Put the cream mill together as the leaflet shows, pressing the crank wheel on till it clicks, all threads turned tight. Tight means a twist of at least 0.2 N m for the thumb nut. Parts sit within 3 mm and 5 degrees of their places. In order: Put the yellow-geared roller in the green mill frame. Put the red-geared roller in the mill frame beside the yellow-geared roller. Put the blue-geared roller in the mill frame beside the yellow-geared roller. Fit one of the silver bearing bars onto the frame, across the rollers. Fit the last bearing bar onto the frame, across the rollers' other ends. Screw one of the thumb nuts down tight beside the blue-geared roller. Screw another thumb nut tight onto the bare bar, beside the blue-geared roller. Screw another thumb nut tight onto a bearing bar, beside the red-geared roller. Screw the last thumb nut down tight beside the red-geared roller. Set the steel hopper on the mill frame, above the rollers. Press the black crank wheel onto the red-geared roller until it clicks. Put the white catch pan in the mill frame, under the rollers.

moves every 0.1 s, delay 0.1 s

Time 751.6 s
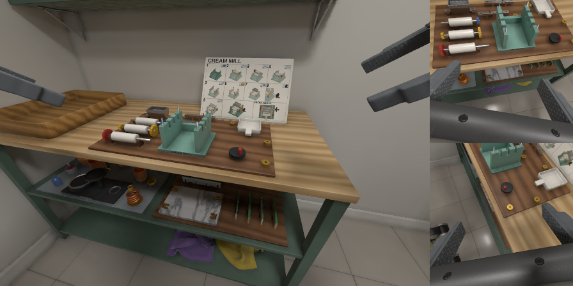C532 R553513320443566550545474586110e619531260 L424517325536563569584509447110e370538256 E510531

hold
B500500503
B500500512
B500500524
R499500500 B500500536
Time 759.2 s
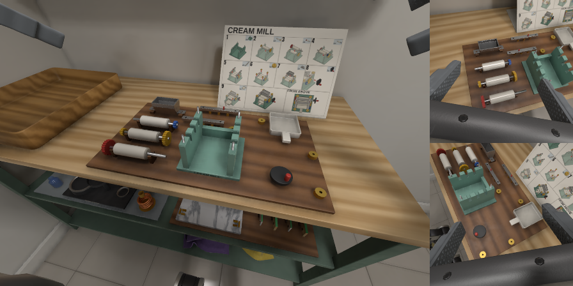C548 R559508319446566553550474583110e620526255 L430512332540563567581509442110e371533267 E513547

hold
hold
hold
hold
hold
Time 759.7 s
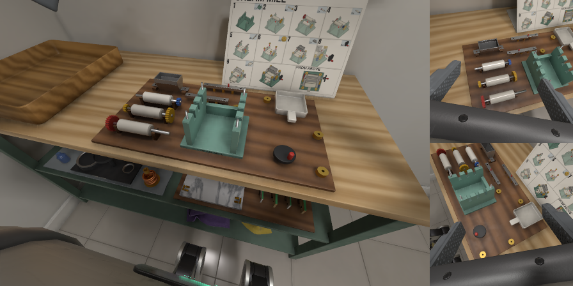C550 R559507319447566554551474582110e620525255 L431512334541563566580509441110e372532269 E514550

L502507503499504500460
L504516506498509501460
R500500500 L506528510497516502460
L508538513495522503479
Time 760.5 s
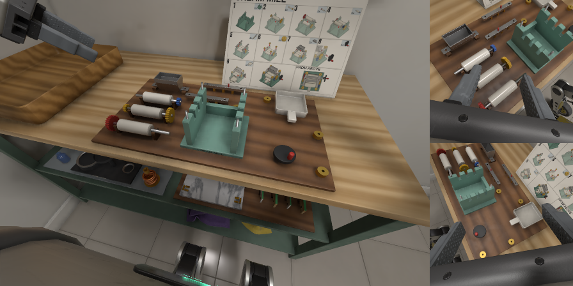C550 R560507319447566554551474582110e620525254 L437539343563572529538504408056e372531270 E514550

L508548517497527506500
L507547517498527506500
L506545516499526506500e526463540
L505541515499523506500e528481542
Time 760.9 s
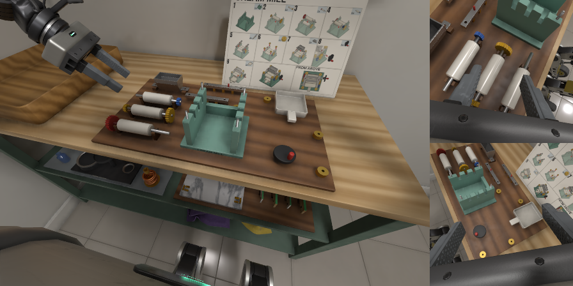C550 R560507319447566554551474582110e620525254 L440560351562578500498501400056e380512284 E514550

L504531511500518504500e524492534
L503520507500512502500
L501509503
hold
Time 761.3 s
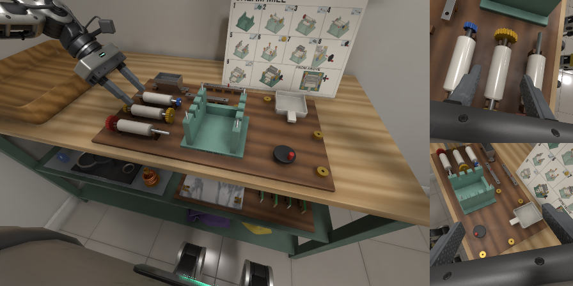C550 R560507319447566554551474582110e620525254 L441570354558581487479500402056e387510294 E514550

hold
L500500500
hold
L501503500
L502508499500501501500
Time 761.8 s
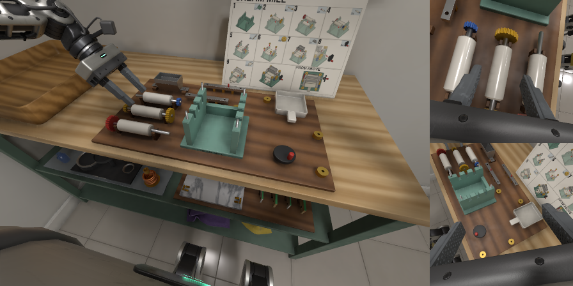C550 R560507319447566554551474582110e620525254 L441571354558581488479500402056e387510294 E514550

L503515499
L505523499
L506526498e504502505
L506523498e505501506
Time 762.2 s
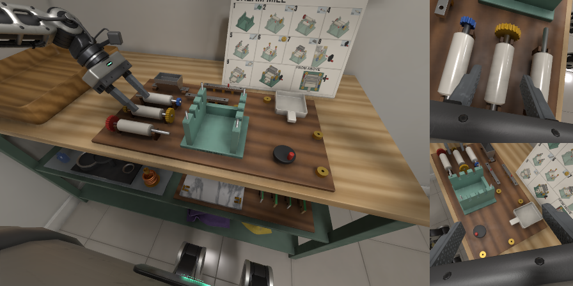C550 R560507319447566554551474582110e620525254 L443578354557581487478500402056e389511297 E514550

L505516500e504502505
L502511500e503500503
L500505500e503497502
hold
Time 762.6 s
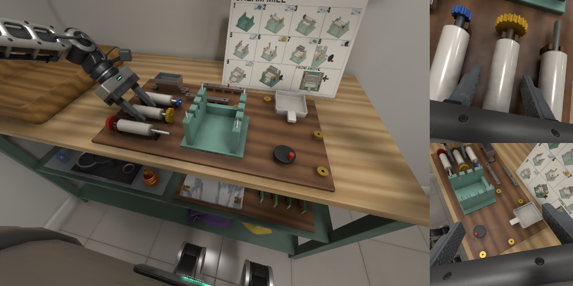C550 R560507319447566554551474582110e620525254 L445585354557581487478500402056e390511299 E514550

hold
hold
L500500500501500500460
L501500500501500500460
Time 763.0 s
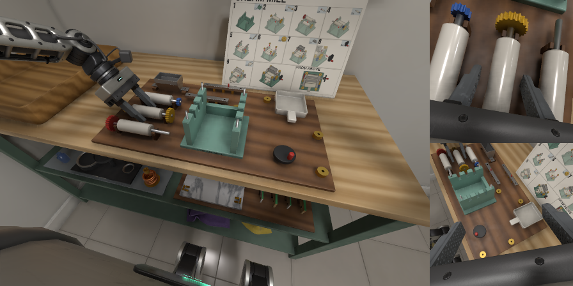C550 R560507319447566554551474582110e620525254 L445585354557581488478500402056e390511299 E514550

L500500500500500500460
hold
L500500500
L500500500500500500460
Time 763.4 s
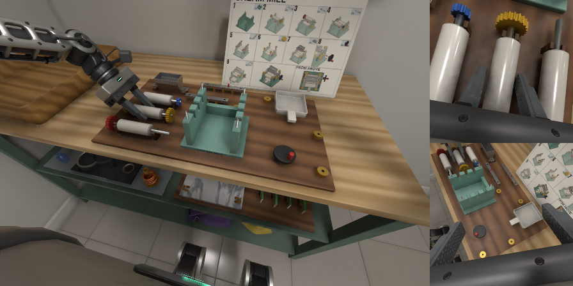C550 R560507319447566554551474582110e620525254 L445585354557581488478500402032e390511299 E514550

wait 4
L500495500
L501490500
L504480499
L507471498
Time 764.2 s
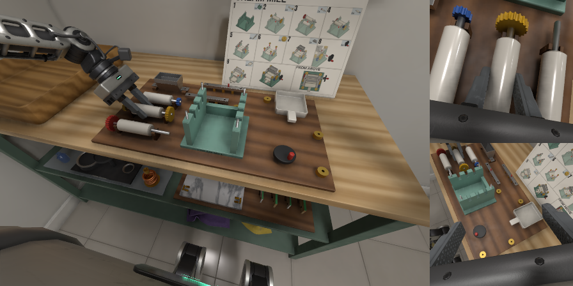C550 R560507319447566554551474582110e620525254 L445582353557581488479500402033e390509297 E514550

L513464496
L520462494
L527462492
L532464490
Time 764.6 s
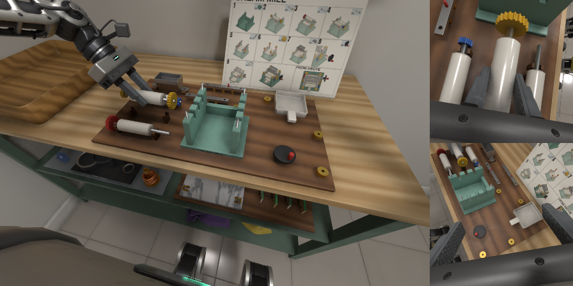C550 R560507319447566554551474582110e620525254 L454565351557581488479500402033e391502295 E514550

L537471489
L541480488
L545488487
L547493486
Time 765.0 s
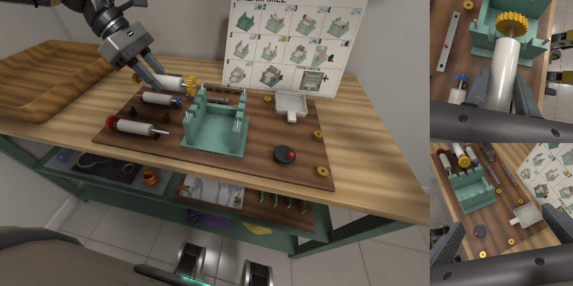C550 R560507319447566554551474582110e620525254 L472555346557581488478500402033e398494297 E514550

L548498486500501500500
L547501486
L540506488500500500500
L530509491e515504513
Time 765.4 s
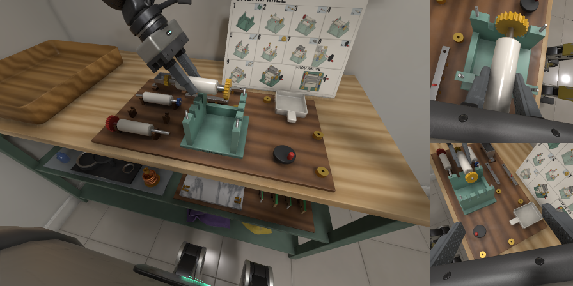C550 R560507319447566554551474582110e620525254 L490556341556582487477500403033e409489302 E514550

L518510494e507509511
L508508498
L503504500
hold
